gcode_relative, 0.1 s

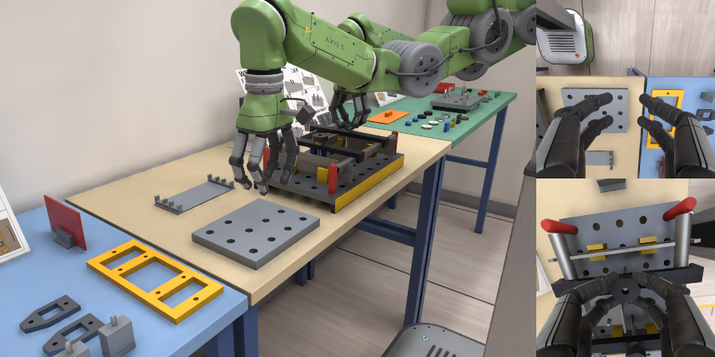R 403 32 1000, 1 0 -100, -99 11 -1, 16, tips 19 -16 145, 18 16 145, -18 14 145, -18 -15 145. L 254 587 1047, 0 0 -100, 1 100 0, 36, tips 18 26 146, 18 -26 146, -18 -26 146, -18 26 146. Base. Camera -172 1105 1322, 58 -72 -38, -78 -63 -1

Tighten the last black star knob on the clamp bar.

T1 G91 G1 X0.2 Y0.0 Z-0.5 A-0.1 B-0.1 C-11.2 S1.4
T2 G91 G1 X0.0 Y0.0 Z0.0 A0.0 B0.0 C0.0 S36.0
